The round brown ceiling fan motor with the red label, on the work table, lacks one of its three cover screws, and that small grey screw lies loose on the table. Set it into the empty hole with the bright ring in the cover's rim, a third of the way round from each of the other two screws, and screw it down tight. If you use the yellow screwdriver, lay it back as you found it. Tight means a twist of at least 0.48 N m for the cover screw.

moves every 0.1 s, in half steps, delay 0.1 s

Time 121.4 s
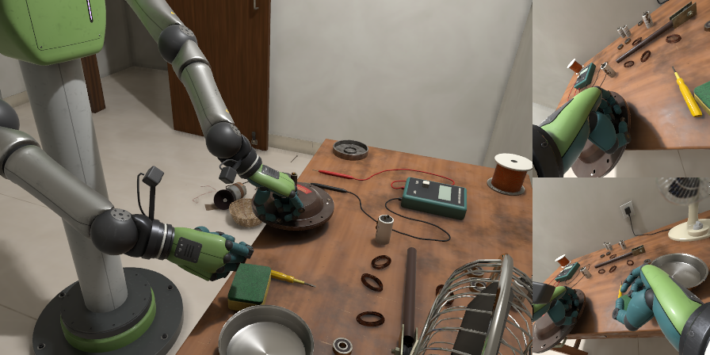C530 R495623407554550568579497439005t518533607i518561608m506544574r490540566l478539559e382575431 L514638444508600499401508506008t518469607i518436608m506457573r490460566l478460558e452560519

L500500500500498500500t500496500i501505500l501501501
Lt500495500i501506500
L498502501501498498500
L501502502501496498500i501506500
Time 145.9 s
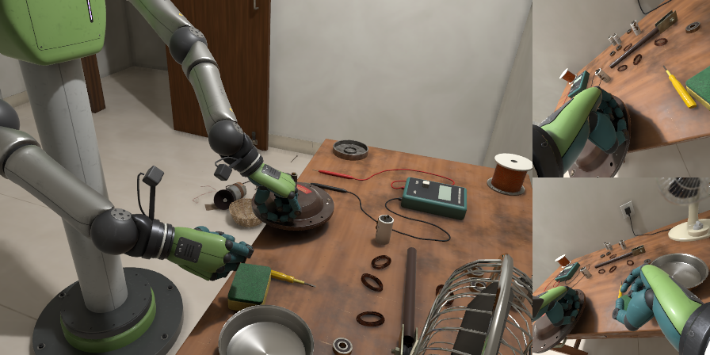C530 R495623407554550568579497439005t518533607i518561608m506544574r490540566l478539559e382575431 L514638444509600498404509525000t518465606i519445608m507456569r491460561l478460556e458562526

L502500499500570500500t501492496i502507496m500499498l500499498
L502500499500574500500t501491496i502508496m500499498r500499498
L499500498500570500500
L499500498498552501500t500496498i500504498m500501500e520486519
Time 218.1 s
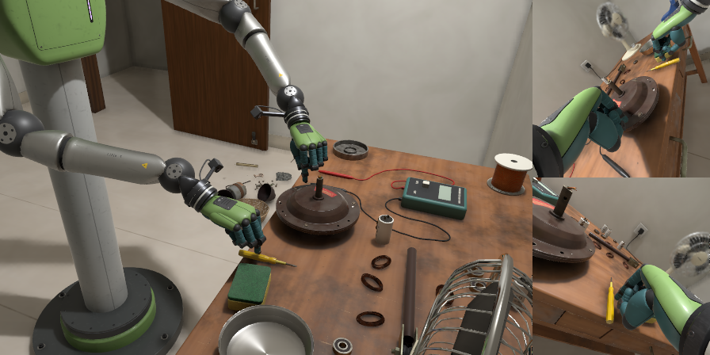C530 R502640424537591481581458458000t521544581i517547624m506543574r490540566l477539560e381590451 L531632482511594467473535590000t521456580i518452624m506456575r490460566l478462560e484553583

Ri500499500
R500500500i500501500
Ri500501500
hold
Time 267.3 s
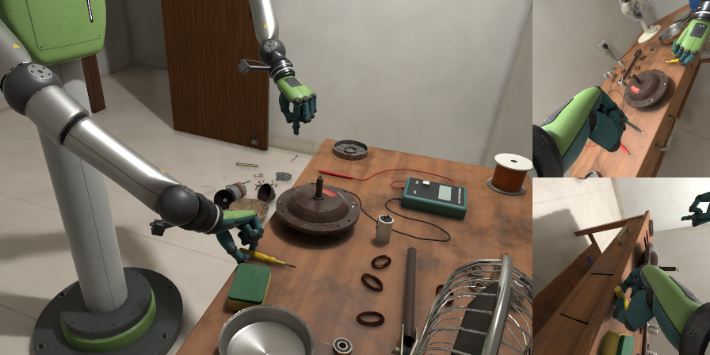C530 R501648428555580478536501593003t517533606i518558608m506546562r489543555l478542550e402563438 L526611507512598481449522583000t521456580i517452625m506456575r490460566l478462560e490509594

Rt501508496i502491495
hold
hold
hold
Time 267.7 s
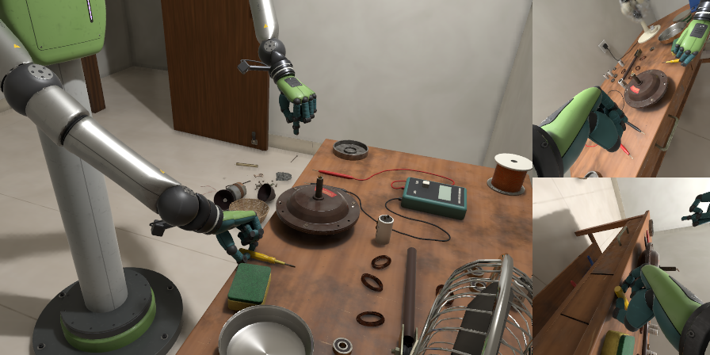C530 R501648428555580478536501593003t518533606i519558608m506546562r489543555l478542550e402563438 L526611507512598481449522583000t521456580i517452625m506456575r490460566l478462560e490509594

hold
Ri501492496
Rt500504498i500496498
Rt500499500i501500500
Ri500501500
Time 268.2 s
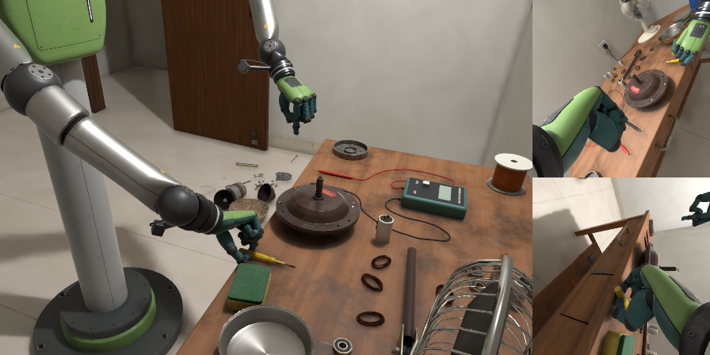C530 R501648428555580478536501593003t518533606i518558608m506546562r489543555l478542550e402563438 L526611507512598481449522583000t521456580i517452625m506456575r490460566l478462560e490509594

Rt500498500i500502500
Rt500497500i500503500
Rt500496500i500504500
R501500502t500496500i499506500m500499505r500499502l500499501
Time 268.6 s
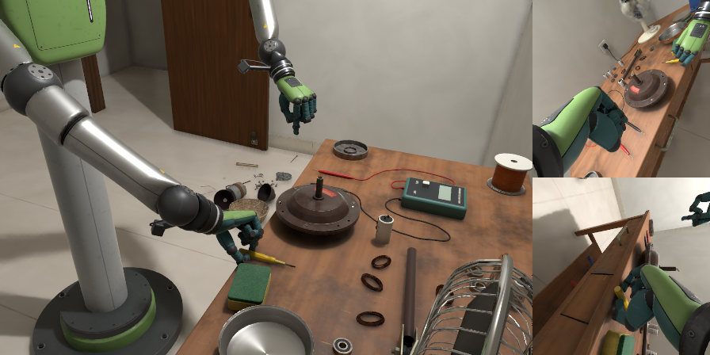C530 R501648428555580478536501593008t518530606i519561608m506546562r489543555l478542550e402563438 L526611507512598481449522583000t521456580i517452625m506456575r490460566l478462560e490510594

Rt500498500i499506500m500498507r500498506l501498505
Ri498505500m500498507r500498504l501499504
Ri499501500m500499507r500499506l501499506
Ri500499500m500500505r500499505
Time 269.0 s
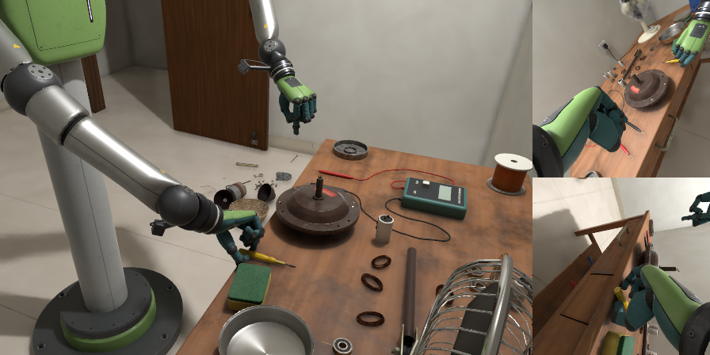C530 R501648428555580478536501593013t518528606i517568608m506543570r490541560l478540555e402563438 L526611507512598481449522583000t521456580i517452625m506456575r490460566l478462560e490509594

Rr500499505l500499504
R502492499r500500502l500500502
R502482499m500500501r500500501
R499460498
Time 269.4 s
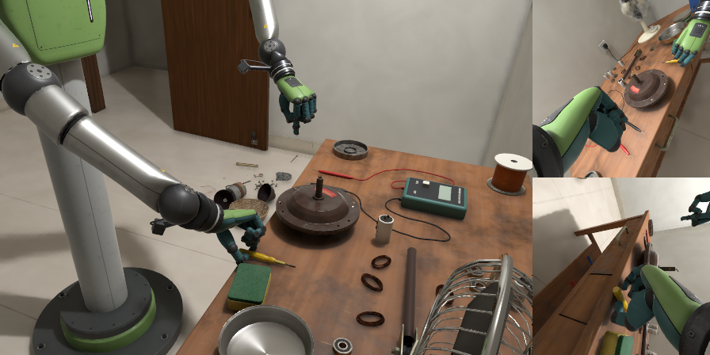C530 R501647428555580478536501593012t518528606i518566608m506543574r490540565l478539559e402562438 L526611507512598481449522583000t521456580i517452625m506456575r490460566l478462560e490509594

R499440498r500500501
R500446500
R499476502
hold
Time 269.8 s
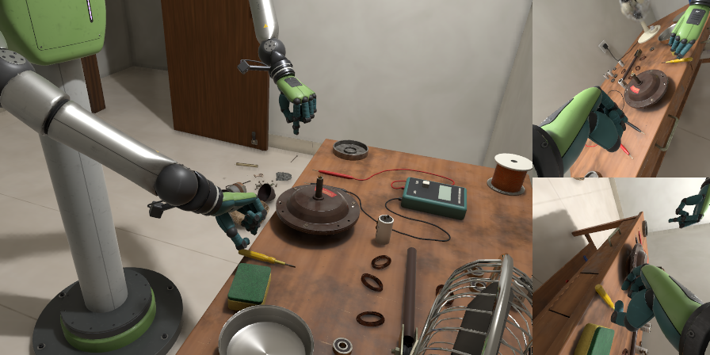C530 R501637428555580478536501593012t518528606i518566608m506543574r490540566l478539559e397554427 L526611507512598481449522583000t521456580i517452625m506456575r490460566l478462560e490510594

hold
hold
R500500500499500498500t505503501i499504503m500500502
Rt527516502i499519510m499501517r500499508l500500501
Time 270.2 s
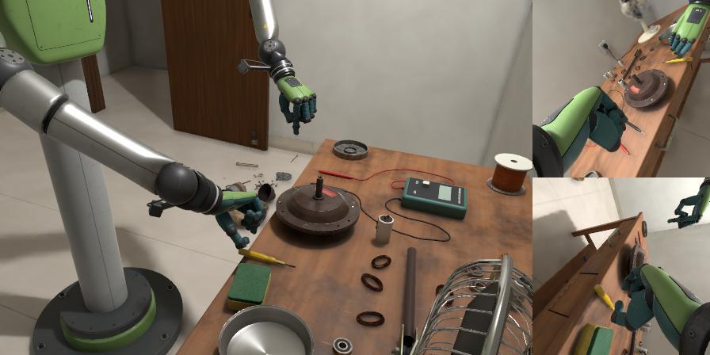C530 R501637428555580478536501593012t518528606i518566608m506543574r490540566l478539559e397553426 L526611507512598481449522583000t521456580i517452625m506456575r490460566l478462560e490510594

Rt543534494i501552505m497533547r498512538l499501519
Rt542550480i504566489m498586541r494557553l491525542
Rt519555469i508549483m499604507r493599524l482570533
Rt494546471i509522486m501576480r495590493l483577508
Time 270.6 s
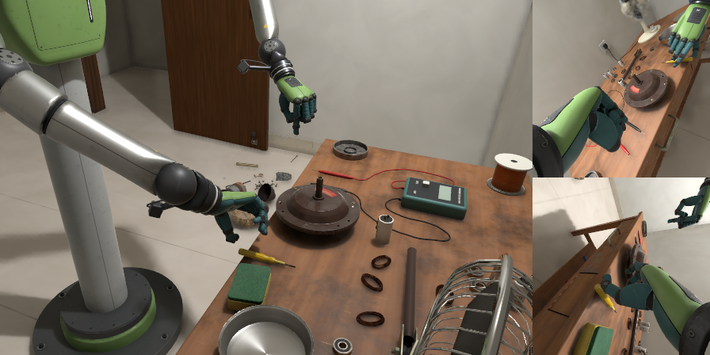C530 R501637428556580477536501593031t567568597i519628610m503600627r486572618l476551593e397554426 L526611507512598481449522583000t521456580i517452625m506456575r490460566l478462560e490509594

Rt488526482i506508493m501523487r499540485l487551488
Rt492510494i501500501m500502499r500509493
Rt498493506i494475519m499476515r500491506l498504496
Rt495477513i490443529m499426511r502453515l503479511
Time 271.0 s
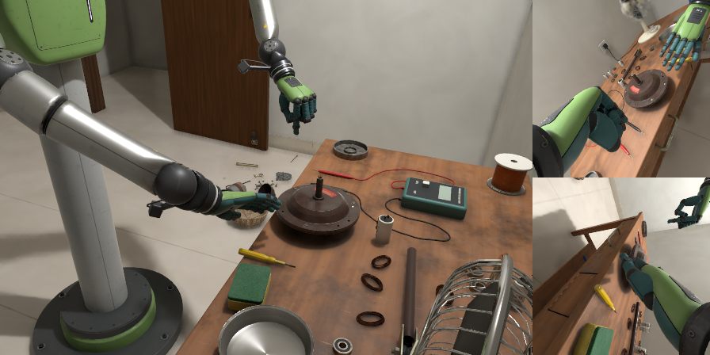C530 R501637428556580478536501593025t558603575i525639602m504646610r483637605l459617591e397554426 L526611507512598481449522583000t521456580i517452625m506456575r490460566l478462560e489509594

Rt483463512i492425521m501406480r506412493l513438506
Rt471456501i498434505m503428453r507417457l518425477
Rt472466495i501462497m502470459r504454448l513448459
Rt482478494l508483467
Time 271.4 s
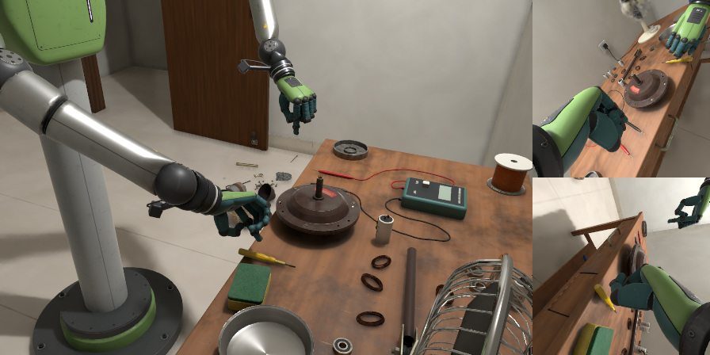C530 R501637428556580477536501593000t536561586i517557627m505547587r489543586l472544585e397554426 L526611507512598481449522583000t521456580i517452625m506456575r490460566l478462560e490509594

Rt491489497i500495499m500498493l503499486
Rt496497497r500500497l501500495
R502498499506508498500t498498499i500496499m500500497
R504496499512522499500t499499499i500498500
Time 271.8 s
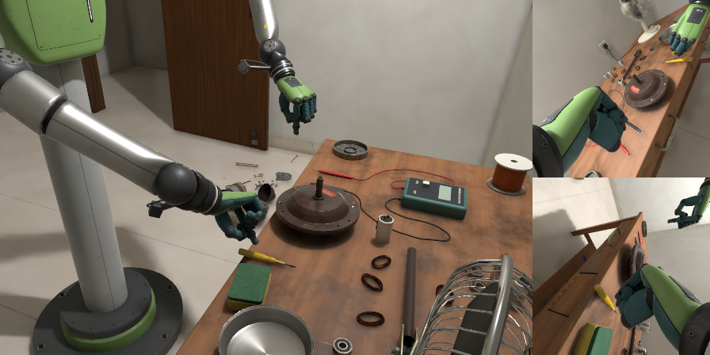C530 R501636428556580478539499592000t522545581i517548625m506544575r490540566l478538560e396554426 L526611507512598481449522583000t521456580i517452625m506456575r490460566l478462560e490510594

R503494497516530497500t499499500
R503492497517532495500
R503492497519532494500
R504490499519532494500
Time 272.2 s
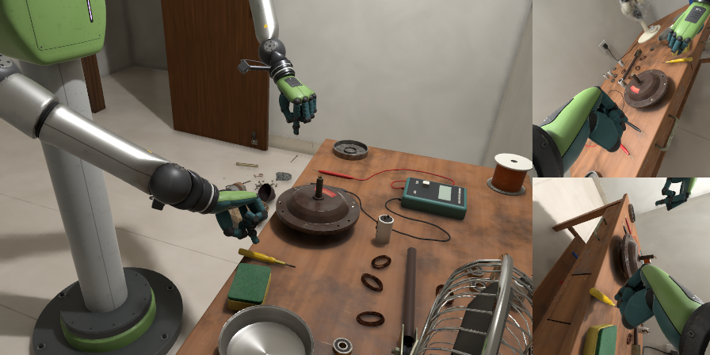C530 R502635427552582476556488582000t521544580i517547624m506544574r490540566l478538560e394554424 L526611507512598481449522583000t521456580i517452625m506456575r490460566l478462560e490510594

R503492497517532495500
R503494497517532495500
R505494496517534495500
R505496496517532495500
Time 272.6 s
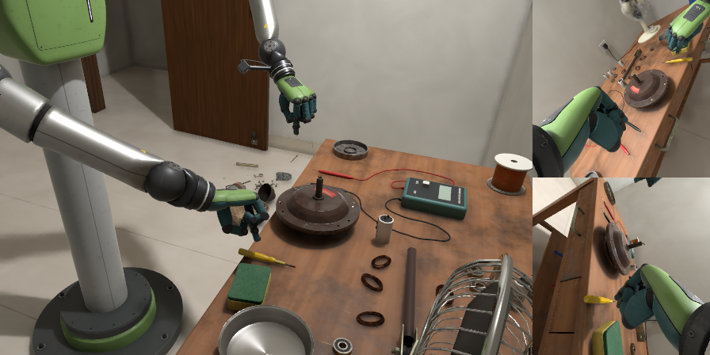C530 R502634426549584474576474560000t521544580i517547624m506544574r490540566l478538560e389556421 L526611507512598481449522583000t521456580i517452625m506456575r490460566l478462560e490510594

R505500496517530495500
R503504497517532495500
R502508499517532495500
R502508499517532495500
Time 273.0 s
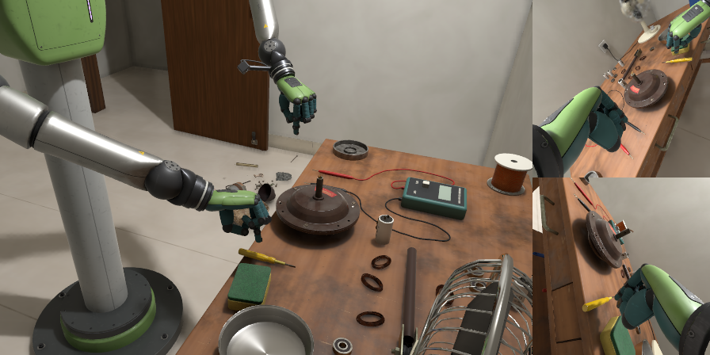C530 R503634426546585474586466539000t521544580i517547624m506544574r490540566l478538560e388559422 L526611507512598481449522583000t521456580i517452625m506456575r490460566l478462560e490510594

R501506502517532495500
R501506502517532495500
R500506500517532495500
R500506500517532495500
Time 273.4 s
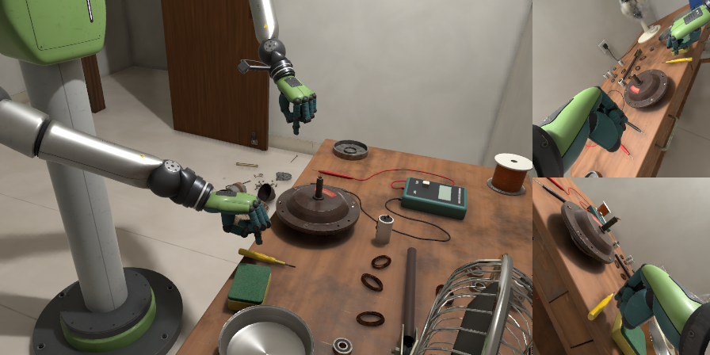C530 R503636426542587476591460513000t521544580i517547624m506544574r490540566l478538560e385566425 L526611507512598481449522583000t521456580i517452625m506456575r490460566l478462560e490510594

R500506500517534495500
R502506499517532495500
R502506499517532495500
R499506498517532495500
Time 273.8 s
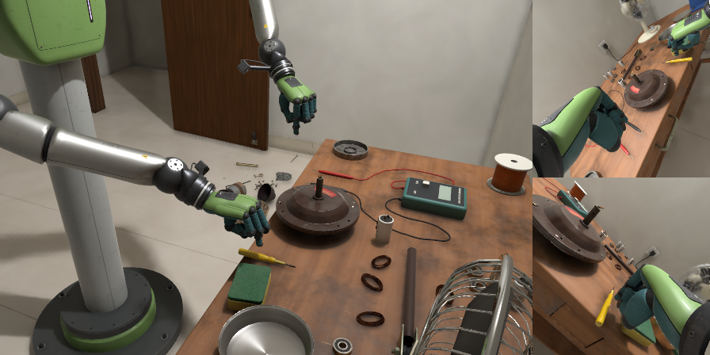C530 R503637426540589478589457484000t521544580i517547624m506544574r490540566l478538560e384573430 L526611507512598481449522583000t521456580i517452625m506456575r490460566l478462560e490510594

R500506500517532495500e504516522
R500504500515530496500
R500504500510522497500
R500504500
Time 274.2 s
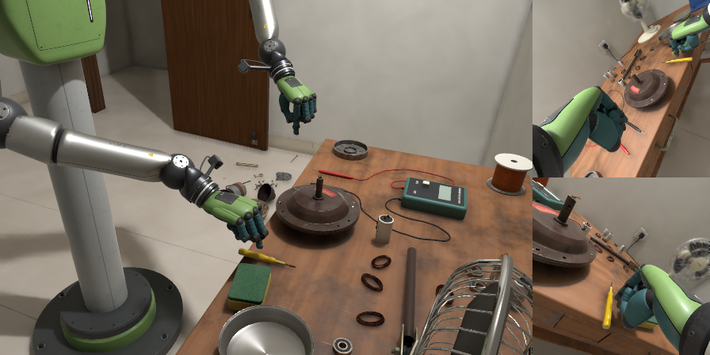C530 R503638426538591480580457458000t521544580i517547624m506544574r490540566l478538560e385577436 L526611507512598481449522583000t521456580i517452625m506456575r490460566l478462560e490509594

R502504499502502499500
R500504500
hold
R500502500
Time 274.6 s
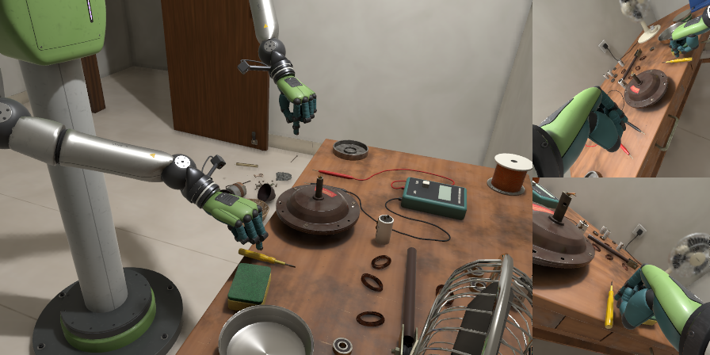C530 R503639426538591481580458457000t521544580i517547624m506544574r490540566l478538560e385578436 L526611507512598481449522583000t521456580i517452625m506456575r490460566l478462560e489509594

hold
hold
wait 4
R500506500
R499512498
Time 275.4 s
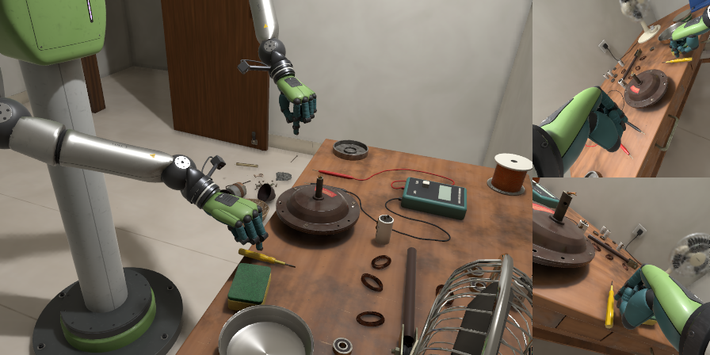C530 R503640426538591481580458457000t521544580i517547624m506544574r490540566l478538560e385578437 L526611507512598481449522583000t521456580i517452625m506456575r490460566l478462560e490510594

hold
hold
hold
R498502499
R498504499
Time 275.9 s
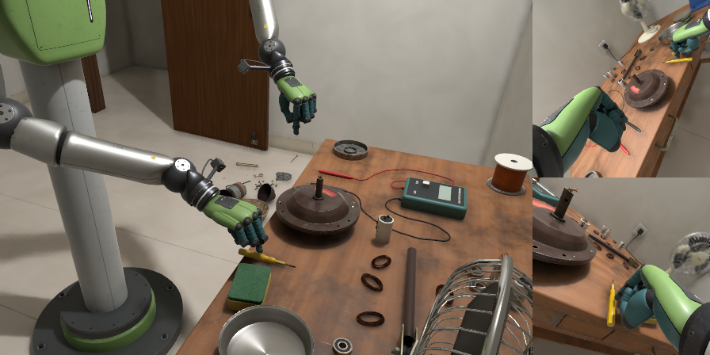C530 R503641426538591481580458457000t521544580i517547624m506544574r490540566l478538560e385578437 L526611507512598481449522583000t521456580i517452625m506456575r490460566l478462560e490509594

R500506500
R500506500
R500506500
R499506498
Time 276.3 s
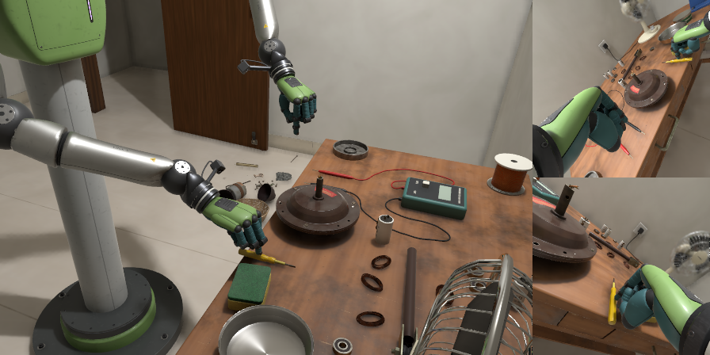C530 R503642426538591481580458457000t521544580i517547624m506544574r490540566l478538560e385579438 L526611507512598481449522583000t521456580i517452625m506456575r490460566l478462560e490509594

R500506500
R500500500
Ri500502501
hold
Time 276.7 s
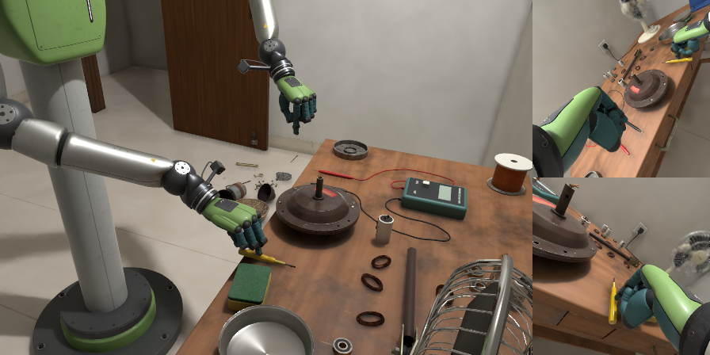C530 R503642425538591481580458457000t521544580i517547624m506544574r490540566l478538560e385579438 L526611507512598481449522583000t521456580i517452625m506456575r490460566l478462560e489509594

hold
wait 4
R500502500i499500500
R499502498
R498502494
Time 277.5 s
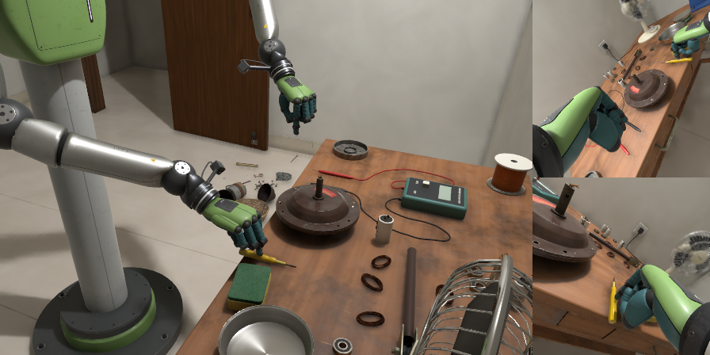C530 R503642425538591481580458457000t521544581i517548625m506544574r490540566l478538560e385579438 L526611507512598481449522583000t521456580i517452625m506456575r490460566l478462560e490510594

R495502491
R495502491
R498502492
R498502492i500499500
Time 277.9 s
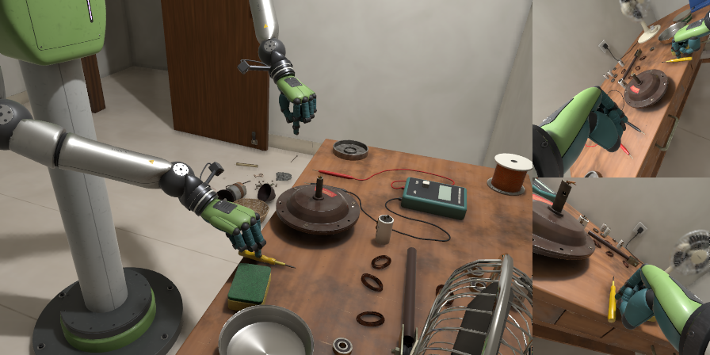C530 R502642424538591480580458457000t521544581i517549625m506544574r490540566l478538560e385579437 L526611507512598481449522583000t521456580i517452625m506456575r490460566l478462560e490510594

R498502492
hold
hold
hold
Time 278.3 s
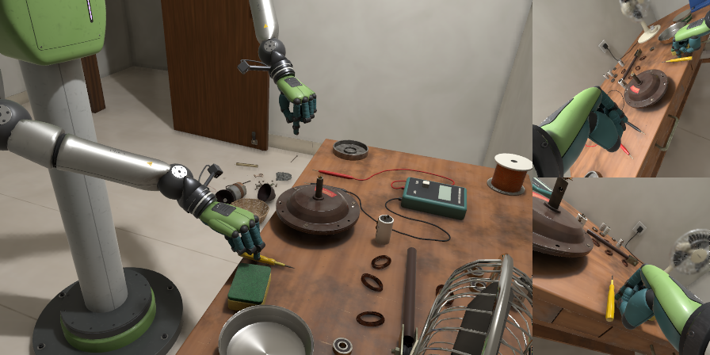C530 R502643423538591481580458457000t521544581i517548624m506544574r490540566l478538560e384579437 L526611507512598481449522583000t521456580i517452625m506456575r490460566l478462560e490510594

R500488500
R501480502
R504482507
R506492513
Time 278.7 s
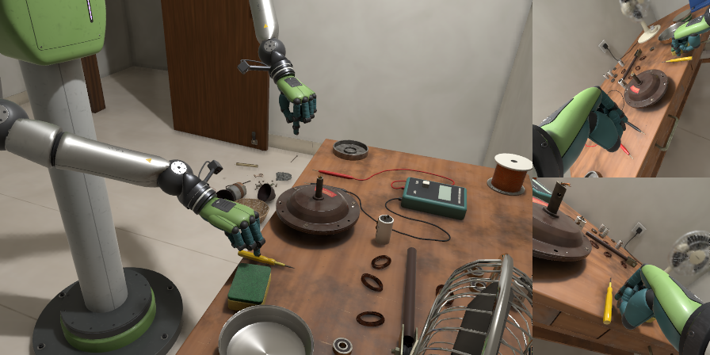C530 R502640423538591481580458457000t521544581i517548624m506544574r490540566l478538560e384578436 L526611507512598481449522583000t521456580i517452625m506456575r490460566l478462560e490510594

R505496511
hold
hold
R498506501
R498510501
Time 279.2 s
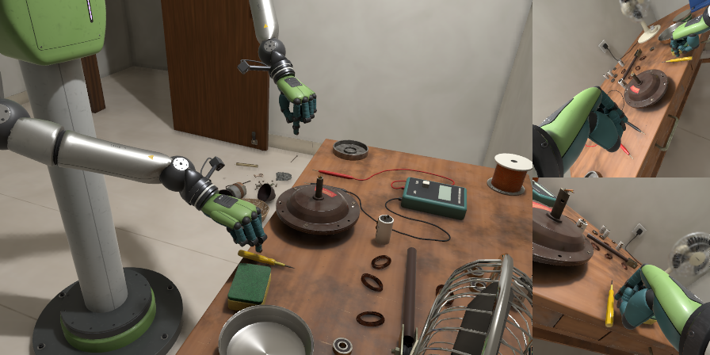C530 R503639425538591480580458457000t521544581i517548624m506544574r490540566l478538560e384578436 L526611507512598481449522583000t521456580i517452625m506456575r490460566l478462560e490510594

R498508501
hold
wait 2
R500502500
R500504500
